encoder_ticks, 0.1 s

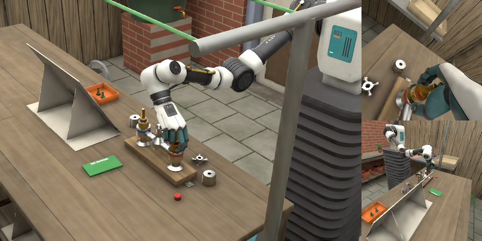R joints 52 13 61 47 -105 -72, 588 -242 122, 0 0 -100, 21 98 0, 40, tips 15 19 124, 24 74 126, 6 74 126, -10 40 66, -21 39 60. Torso joints 400. Base. Camera 1464 645 949, -61 -60 -51, -71 70 2
2639,2197,2740,2584,854,1225,40,15,19,124,24,74,126,6,74,126,-10,40,66,-21,39,60,400,0,0,2048

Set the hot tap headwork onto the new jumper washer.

2736,2178,2558,2554,809,1025,29,15,24,124,24,68,126,6,68,126,-10,41,66,-21,39,60,400,0,0,2048
